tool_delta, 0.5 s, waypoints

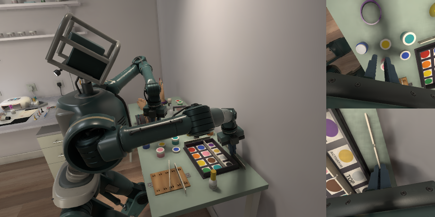R 293 574 715, 20 98 4, 96 -20 17, 2. L -69 475 822, 0 100 0, 95 0 -33, 18. Base. Camera 596, -3 41 91, 100 7 0

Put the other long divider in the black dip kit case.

R501494464500499498498 L500500500 B501500500
